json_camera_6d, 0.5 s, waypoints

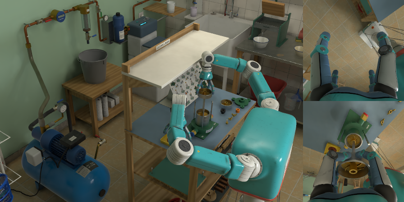R 341 -74 2306, -2 92 40, 63 32 -70, 70, tips 0 -16 120, 16 0 122, 0 67 123, -69 0 124. L 134 181 1867, 0 84 55, 47 -48 74, 126, tips 0 73 123, 73 0 123, 0 -73 123, -73 0 123. Base. Camera 1486, 0 -84 -55
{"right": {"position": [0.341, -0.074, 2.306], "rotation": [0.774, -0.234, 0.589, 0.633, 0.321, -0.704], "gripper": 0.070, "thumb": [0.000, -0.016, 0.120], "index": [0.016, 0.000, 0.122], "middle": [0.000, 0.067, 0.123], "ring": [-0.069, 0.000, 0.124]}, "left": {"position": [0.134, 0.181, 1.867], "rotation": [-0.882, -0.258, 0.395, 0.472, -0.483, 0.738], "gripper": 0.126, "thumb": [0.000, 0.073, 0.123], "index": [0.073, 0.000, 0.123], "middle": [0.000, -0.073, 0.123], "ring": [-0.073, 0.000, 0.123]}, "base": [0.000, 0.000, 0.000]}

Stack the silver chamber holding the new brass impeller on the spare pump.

{"right": {"position": [0.342, -0.005, 2.352], "rotation": [0.783, -0.227, 0.580, 0.622, 0.322, -0.714], "gripper": 0.055, "thumb": [0.000, -0.014, 0.119], "index": [-0.002, 0.003, 0.112], "middle": [-0.004, 0.041, 0.126], "ring": [-0.043, 0.003, 0.128]}, "left": {"position": [0.134, 0.181, 1.866], "rotation": [-0.882, -0.259, 0.395, 0.472, -0.483, 0.738], "gripper": 0.126, "thumb": [0.000, 0.073, 0.123], "index": [0.073, 0.000, 0.123], "middle": [0.000, -0.073, 0.123], "ring": [-0.073, 0.000, 0.123]}, "base": [0.000, 0.000, 0.000]}
